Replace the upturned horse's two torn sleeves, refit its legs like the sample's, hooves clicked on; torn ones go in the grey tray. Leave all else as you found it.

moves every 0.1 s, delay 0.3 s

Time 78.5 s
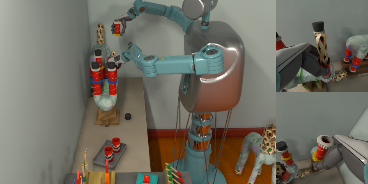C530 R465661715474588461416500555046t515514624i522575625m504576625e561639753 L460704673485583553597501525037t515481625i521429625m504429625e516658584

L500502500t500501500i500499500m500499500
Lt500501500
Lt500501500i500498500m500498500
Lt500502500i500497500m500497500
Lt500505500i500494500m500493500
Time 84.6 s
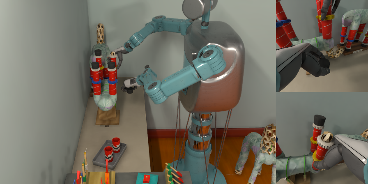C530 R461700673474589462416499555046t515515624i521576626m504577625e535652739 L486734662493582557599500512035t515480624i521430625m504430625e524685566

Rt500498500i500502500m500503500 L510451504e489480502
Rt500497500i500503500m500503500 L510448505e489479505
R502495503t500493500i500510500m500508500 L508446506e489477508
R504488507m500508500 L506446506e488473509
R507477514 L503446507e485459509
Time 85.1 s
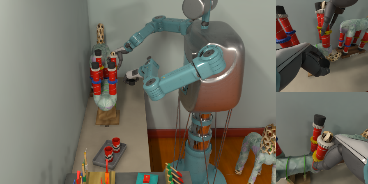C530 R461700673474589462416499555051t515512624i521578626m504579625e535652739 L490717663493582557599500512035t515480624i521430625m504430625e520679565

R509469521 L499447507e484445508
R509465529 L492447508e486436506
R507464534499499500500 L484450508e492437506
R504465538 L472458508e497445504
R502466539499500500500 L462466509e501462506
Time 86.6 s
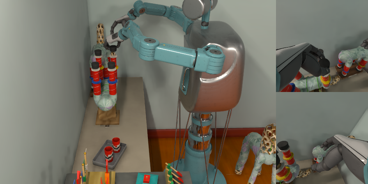C530 R465662714474588459416500554067t515506624i521588626m504588625e562639753 L461668673494582557599500512035t515480624i521430625m504430625e513634579

hold
hold
hold
L500501500t501485497i499510497m500505498
L500502500t502473493i499518495m500510497
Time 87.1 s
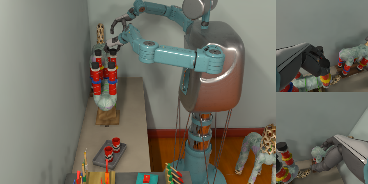C530 R465661715474588459416500554067t515506624i521588626m504588625e562639754 L461673673493582557599500512035t515480624i521430625m504430625e512637579

L500504500t504460485i499527491m501514495
L500505500t504459484i499527490
L501506500m501514495
L501508499i498527490
L500510499i498528490
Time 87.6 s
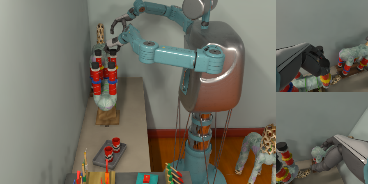C530 R465661715474588459416500554067t515506624i521588626m504588625e562639753 L461674673493582557599500512033t515479624i522431625m504431625e512638579

L500512500
L501513500
L501514499
hold
hold
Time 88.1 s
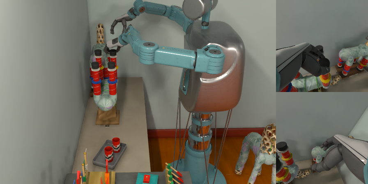C530 R465661715474588459416500554067t515506624i521588626m504588625e562639753 L461675673492581558599501512033t517478624i521430625m505431625e512639579

hold
hold
L501503499
L501500500
R500500500 L501497500
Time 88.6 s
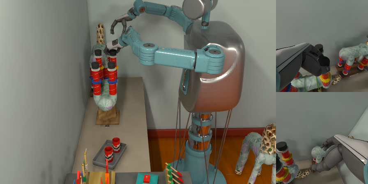C530 R465661715474588459416500554067t515506624i521588626m504588625e562639754 L461677673492582557599501512030t518477624i521431625m505431624e512640579

L501496499
L501496499
hold
hold
L501497499t501479494i500514496m500507498
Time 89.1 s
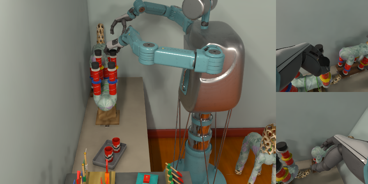C530 R465661715474588459416500554067t515506624i521588626m504588625e562639754 L461677673493582556599500512031t517477624i520431625m505431625e512639579

L501498499t501500500i500501500m500501500
L501499499t500501500i500499500m500499500
Lt500501500i500499500m500499500
Lt500501500i500499500m500498500
Lt500502500i500498500m500498500
Lt499508500i500493500m500492500
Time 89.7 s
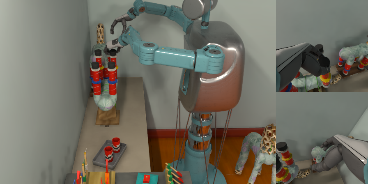C530 R465661715474588459416500554067t515506624i521588626m504588625e562639754 L461677673493582557599500512035t517479624i521429626m504429625e512639579

Lt498510500i500489499m500489500
Lt498507500i500492499m500493500
Li500497500
Lt499500500
R503498500t500495500i500505500m500505500 L500496500t500504500i500496500m500496500e501494498
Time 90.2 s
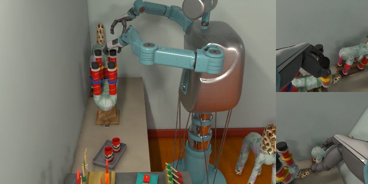C530 R465661715474588459416500554067t515506624i521588626m504588625e562639754 L461676673493582557599500512053t516487624i521419625m504419625e512639579

R509495500t500489500i500511500m500511500 L500489500t500510500i500490500m500490500
R514493501t500485499i500515499m500515500 L503481495t500515500i500485500m500485500
R516493500t500487499i500512498m500513500 L508477487t500517499i500485500m500483500
R514493500 L513475475t500514498i500490499m500485500
R509495500 L520478464i500493499m500491500e496484458
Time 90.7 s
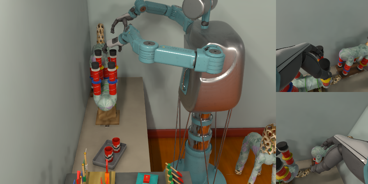C530 R468659715474588460416500555083t515498624i521597626m504596626e563639754 L461673673493582557599500512069t515495624i521410626m504411625e512637579

R505497500 L524481458i500496499
R502499500500500500500 L525485457t500502500
R500500500 L522489464
L516493474
L510496484
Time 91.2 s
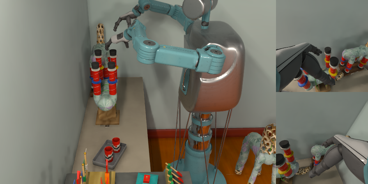C530 R473657715474588460416500554096t515488623i521602625m504606626e568639755 L470662657493582557599501512096t515512623i521395624m504394625e511630563

L505498491
L502499496
hold
hold
hold
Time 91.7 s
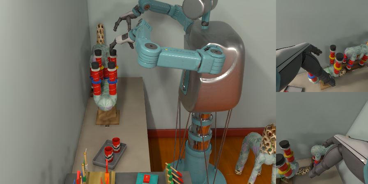C530 R473657715474588459416500555096t515488623i521602625m504606626e568639755 L477659646493582557599500512096t515512623i521395625m504394625e512629549

hold
hold
hold
hold
hold
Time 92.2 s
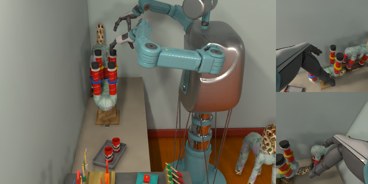C530 R473657715474588460416500555096t515488623i521602625m504606626e568639755 L477659646493582557599500512096t515512623i521395625m504394625e512629549

hold
hold
hold
hold
hold
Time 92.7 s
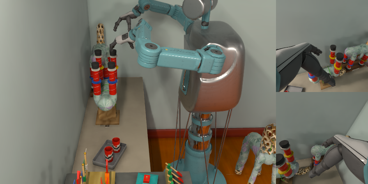C530 R473657715474588460416500555096t515488623i521602625m504606626e568639755 L477659646493582557599500512096t515512623i521395625m504394625e512629549

done
